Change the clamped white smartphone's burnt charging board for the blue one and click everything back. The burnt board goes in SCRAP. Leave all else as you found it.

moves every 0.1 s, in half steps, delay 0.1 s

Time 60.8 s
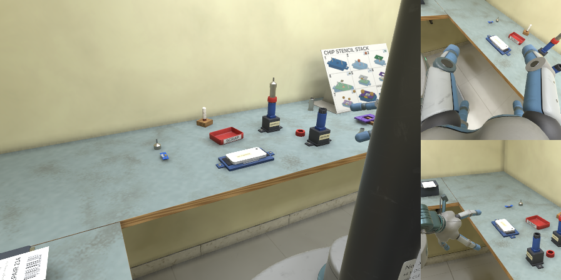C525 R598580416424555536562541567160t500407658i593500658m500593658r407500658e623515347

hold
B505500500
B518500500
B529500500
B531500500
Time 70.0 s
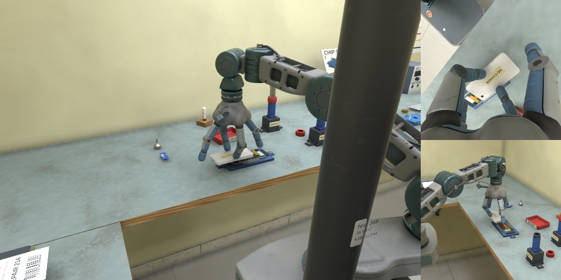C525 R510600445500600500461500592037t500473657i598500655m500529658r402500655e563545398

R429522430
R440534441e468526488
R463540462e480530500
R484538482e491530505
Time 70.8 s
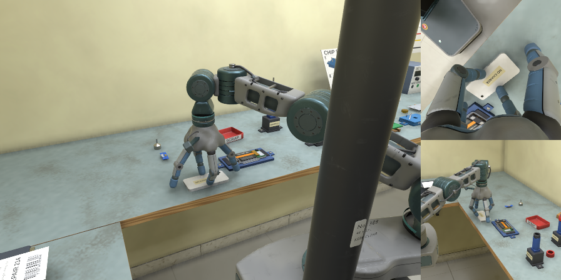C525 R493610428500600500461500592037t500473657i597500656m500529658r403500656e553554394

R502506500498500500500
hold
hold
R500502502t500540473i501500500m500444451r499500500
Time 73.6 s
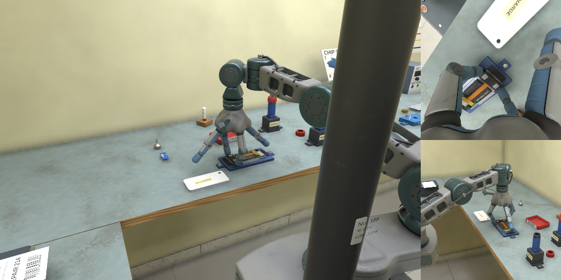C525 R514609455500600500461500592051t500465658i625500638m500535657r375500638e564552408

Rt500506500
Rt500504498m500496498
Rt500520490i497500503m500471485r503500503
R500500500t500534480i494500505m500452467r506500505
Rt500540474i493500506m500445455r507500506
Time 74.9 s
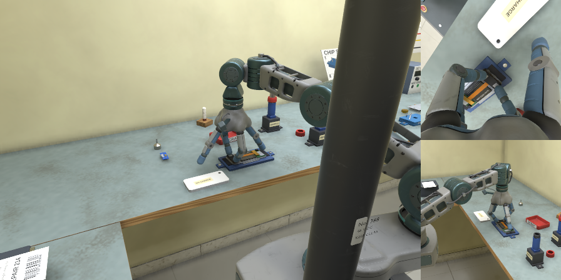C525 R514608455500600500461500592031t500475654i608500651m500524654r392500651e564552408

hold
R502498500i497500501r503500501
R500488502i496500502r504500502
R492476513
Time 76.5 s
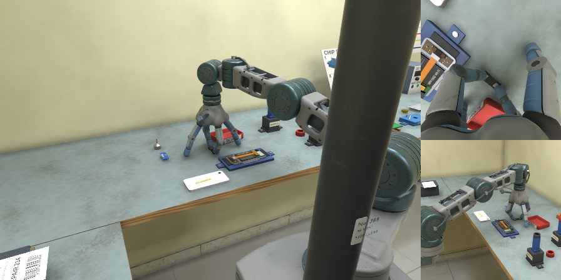C525 R498612477500600500461500592030t500475654i598500656m500524655r402500656e549556429

R500498500t500524487i506500497m500463474r494500497
Rt500504498i515500491m500489494r485500491
Rt500489503i520500487m500511502r480500487
Rt500486503i518500487m500515503r482500487
Rt500484504i512500491m500519504r488500491
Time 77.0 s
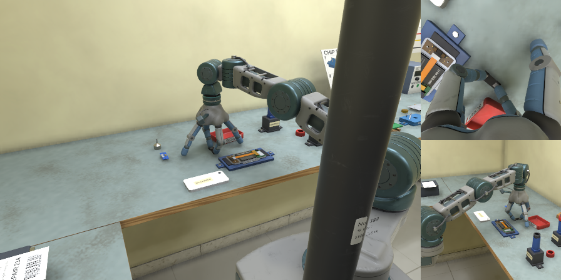C525 R498612477500600500461500592031t500473654i609500649m500524654r391500649e549556429

Rt500492502i507500494m500510502r493500494
R500496500t500506501i505500496m500497501r495500496
R500484500t500507499m500493499
R510468497t500522491i499500501m500468486r501500501
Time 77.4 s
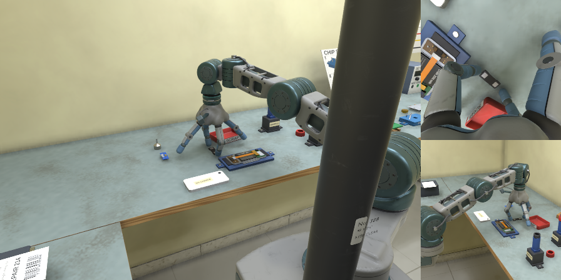C525 R498612477500600500461500592058t500461658i622500640m500539658r378500640e549555429

R529454488t500535480i495500504m500449466r505500504
R554454477t500501502i501500499m500499502r499500499
R575468469t500492505i502500499m500509507r498500499
R588484463t500484510m500525515
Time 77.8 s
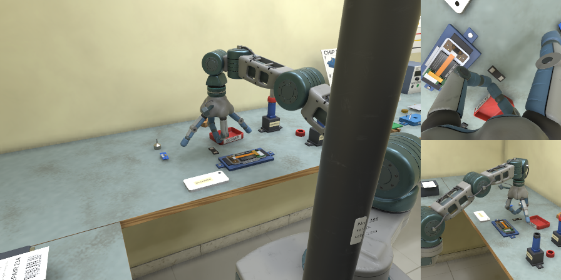C525 R504604475500600500461500592000t500488648i620500641m500503642r380500641e554547426

R592494462i502500499r498500499
R590502463
R582510466
R565514472
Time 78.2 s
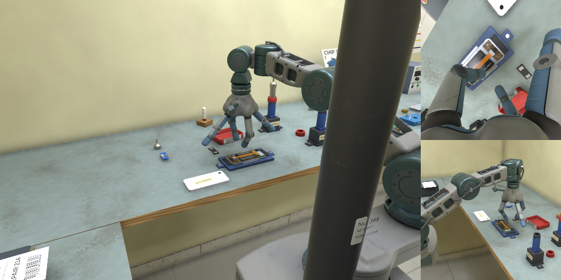C525 R523602467500600501461499592035t500472657i624500638m500527657r376500638e569546415

R538520483
R517522492
R506518497
R502510500
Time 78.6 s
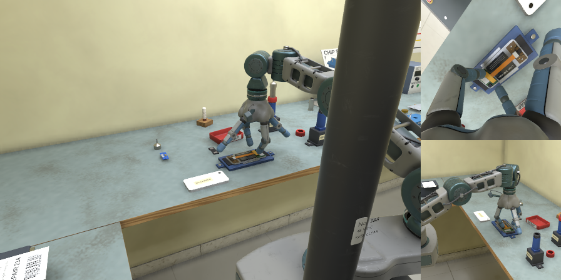C525 R532605463500600500461500592036t500472657i624500638m500528657r376500638e574549409

hold
hold
hold
R500502500t500505500m500496500
hold
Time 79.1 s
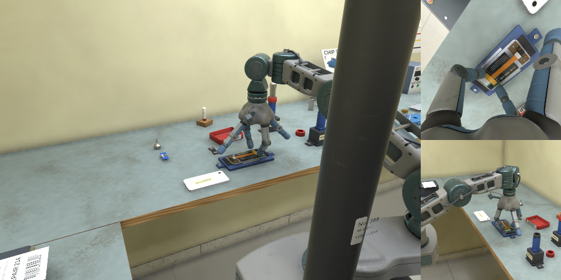C525 R533607463500600500461500592036t500472657i624500638m500528657r376500638e574550409

R500504500t500505500
R500504500t500505500m500496500
R500504500t500505500m500496500
R500504500t500505500m500496500
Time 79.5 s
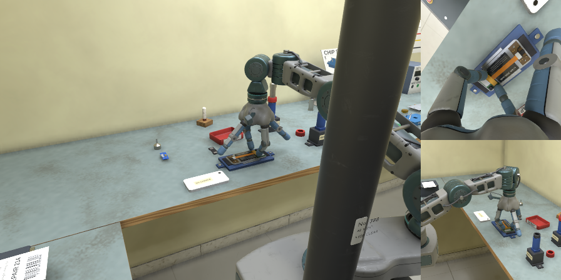C525 R533607463500600500461500592027t500478658i624500638m500524657r376500638e574551409

R500504500t500505500m500496501
R500506500t500506499m500496500
Rt500507499m500495500
Rt500507499m500494499
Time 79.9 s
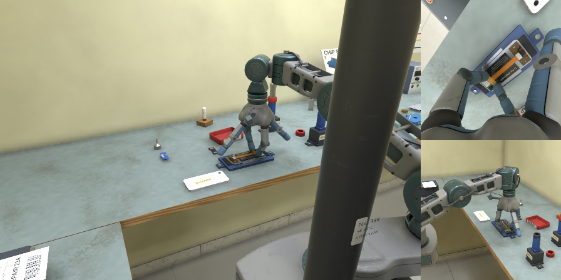C525 R533607462500600500461500592020t500481658i624500638m500520658r376500638e574551409

Rt500507499m500493499
Rm500493499
Rt500503499m500498499
Rt500518489i498500502m500475485r502500502
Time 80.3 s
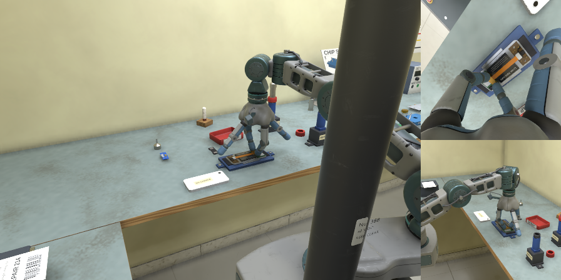C525 R533607462500600500461500592014t500485659i624500638m500517659r376500638e574551409

Rt500532476i495500504m500457464r505500504
Rt500541465i493500506m500446445r507500506
Ri493500506r507500506
Ri493500505m500447445r507500505
Ri493500505r507500505
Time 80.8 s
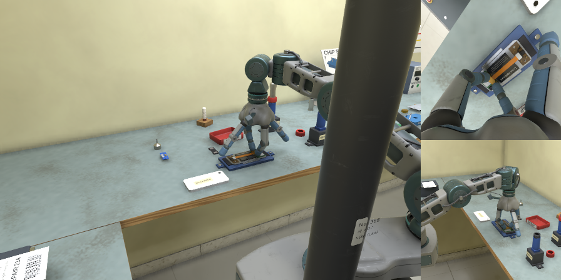C525 R533607462500600500461500592014t500485658i618500643m500517658r382500643e574551409

Ri493500505r507500505
Ri493500505r507500505
Ri493500505r507500505
Ri493500504r507500504
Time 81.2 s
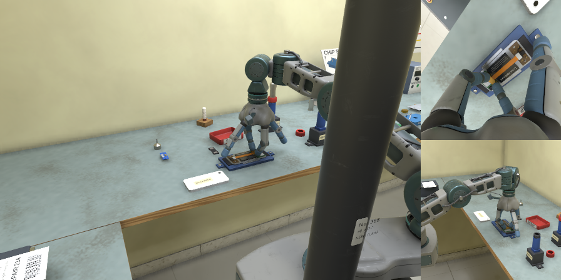C525 R533607462500600500461500592014t500485658i610500649m500517658r390500649e574551409

hold
hold
Ri497500502r503500502
Ri496500502r504500502
hold
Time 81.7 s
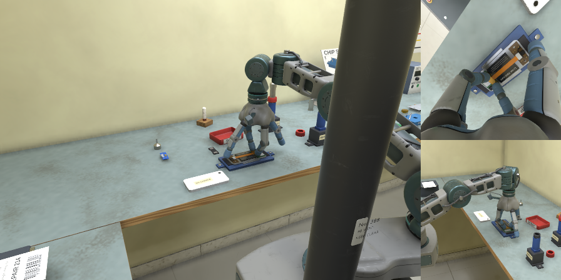C525 R533607462500600500461500592014t500485658i603500653m500517658r397500653e574551409

Ri499500500r501500500
Ri498500500r501500500
Ri498500501r502500501
R500508502
R500500502
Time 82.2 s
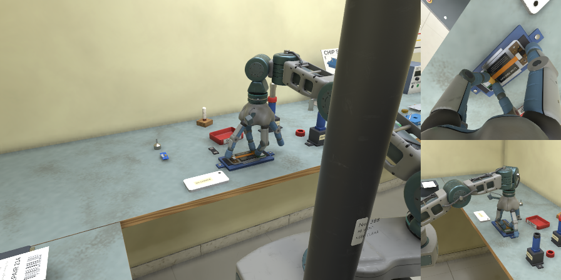C525 R533607462500600500461500592014t500485658i599500655m500517658r401500655e574551409

R496492502
R486482500
R469474494500496500500
R444480487500486500500
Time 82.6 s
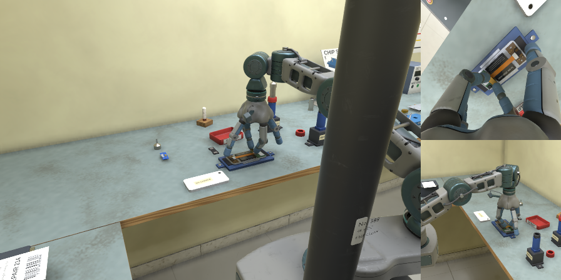C525 R531605462500600500460500592014t500485658i598500656m500518658r402500656e574549409

R425488481500476500500
R415494478502468500500
R413496479502464500500
R413498479500462500500
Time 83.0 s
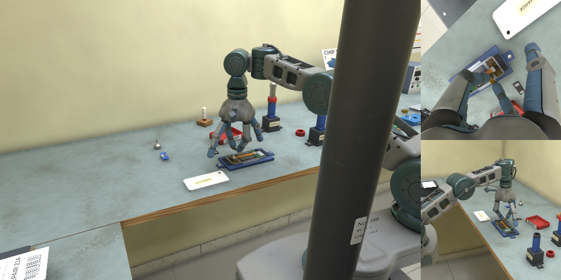C525 R515602458500600500444500583014t500486658i598500656m500518659r402500656e566546411

R413500479500462500500
R413502479500462500500
R413502479500462500500
R413508479500462500500
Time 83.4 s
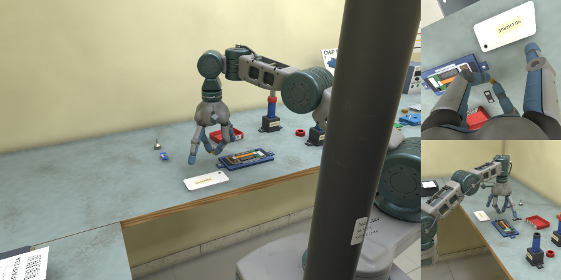C525 R496602454500600500423500563013t500486658i598500656m500518659r402500656e554546415

R415512478500462502500
R419518480500468502500
R429524483500476500500
R452532488502484500500
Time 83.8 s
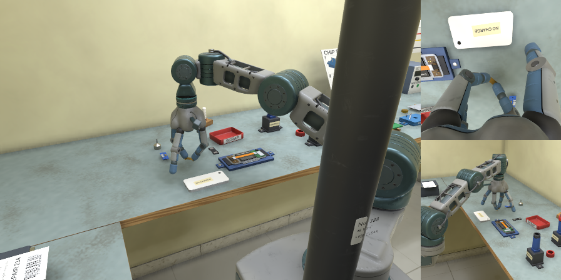C525 R478605449500600500409500542013t500486658i598500656m500518659r402500656e541548418

R475532493
R494524499
R498516500
hold
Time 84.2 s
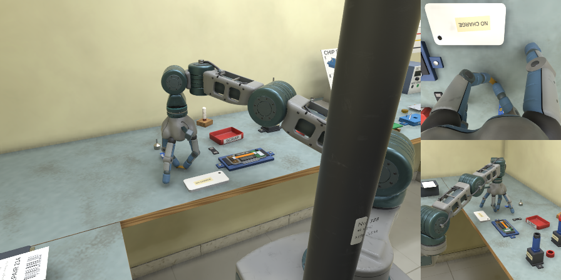C525 R473611448500600501407500537013t500485658i598500656m500518659r402500656e535555419

hold
R500502500498500500500t500540468m500446445
R500500500t500529478i507500496m500456462r493500496
Rt500505493i518500489m500485488r482500489
